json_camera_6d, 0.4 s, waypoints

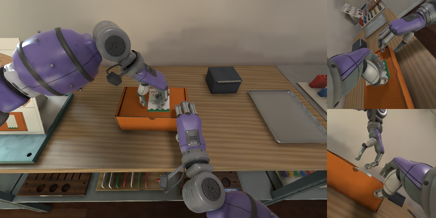R 51 31 478, -6 -24 97, -4 -97 -24, 52, tips 15 13 124, 21 80 125, 4 80 125, -13 82 122. L -39 -21 487, -16 61 78, -97 6 -24, 30, tips 15 -25 124, 25 -72 126, 4 -68 125, -13 -69 121. Base. Head 0 48. Camera 1301, 0 -67 -74
{"right": {"position": [0.051, 0.031, 0.478], "rotation": [-0.997, 0.051, -0.053, -0.037, -0.971, -0.238], "gripper": 0.052, "thumb": [0.015, 0.013, 0.124], "index": [0.021, 0.080, 0.125], "middle": [0.004, 0.080, 0.125], "ring": [-0.013, 0.082, 0.122]}, "left": {"position": [-0.039, -0.021, 0.487], "rotation": [0.194, 0.790, -0.582, -0.968, 0.058, -0.245], "gripper": 0.030, "thumb": [0.015, -0.025, 0.124], "index": [0.025, -0.072, 0.126], "middle": [0.004, -0.068, 0.125], "ring": [-0.013, -0.069, 0.121]}, "base": [0.000, 0.000, 0.000], "head": [0.001, 0.837]}

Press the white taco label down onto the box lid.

{"right": {"position": [0.112, -0.043, 0.460], "rotation": [-0.995, 0.072, -0.068, -0.059, -0.984, -0.169], "gripper": 0.092, "thumb": [0.015, -0.007, 0.125], "index": [0.021, 0.101, 0.126], "middle": [0.004, 0.101, 0.125], "ring": [-0.013, 0.101, 0.122]}, "left": {"position": [-0.122, -0.051, 0.476], "rotation": [0.486, 0.718, -0.497, -0.873, 0.423, -0.243], "gripper": 0.070, "thumb": [0.015, -0.003, 0.125], "index": [0.021, -0.091, 0.125], "middle": [0.004, -0.091, 0.126], "ring": [-0.013, -0.091, 0.121]}, "base": [0.000, 0.000, 0.000], "head": [0.001, 0.836]}
